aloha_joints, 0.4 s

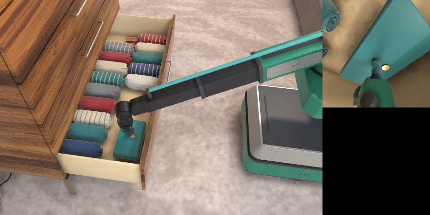R joints -17 72 215 203 0 -73 -124, 866 256 60, 0 -1 -100, -62 -78 1, 0. Torso joints 225. Camera 611 1015 1223, 8 -63 -77, -99 -14 1
[-0.305, 1.264, 0.215, 0.203, -0.006, -1.269, -2.161, 0.00, 0.225]

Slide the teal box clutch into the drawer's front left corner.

[-0.372, 1.257, 0.222, 0.211, 0.003, -1.260, -2.106, 0.00, 0.225]
